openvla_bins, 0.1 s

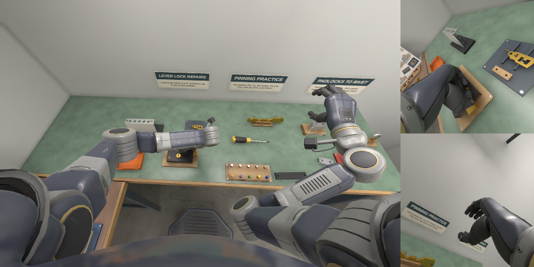R 382 -100 515, 8 -31 95, 7 -95 -31, 50, tips 15 14 124, 21 79 126, 4 79 125, -12 80 122, -28 82 109. L -62 74 782, 0 53 85, 93 30 -19, 6, tips 17 -32 107, 18 -62 107, 6 -44 74, -10 -41 64, -21 -40 58. Base. Head 3 58. Camera 739, 0 -53 -85

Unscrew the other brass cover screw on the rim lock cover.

128 128 128 128 128 128 134 128 128 128 128 128 128 128 128 128 128 128 128 128 128 128 128 127 126 128 128 128 16 128 128 128 128 128 128 128 128 128 128 129 129 128 129 129 128 128 128 128 128
